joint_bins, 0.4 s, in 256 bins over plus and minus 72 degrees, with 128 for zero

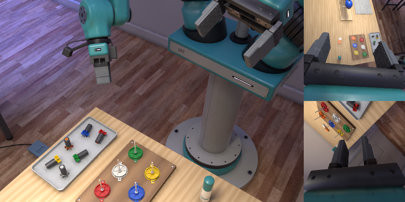R joints -4 29 129 -76 -10 122, 594 -128 150, 39 49 -78, -56 -55 -62, 30. L joints -8 4 119 -90 8 -106, 617 242 473, 85 -16 -51, -17 -98 3, 94. Camera 1012 425 769, -52 -45 -72, -66 76 0

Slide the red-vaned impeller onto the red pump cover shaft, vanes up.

125 136 121 106 143 111 81 128 128 128 128 128 128 255
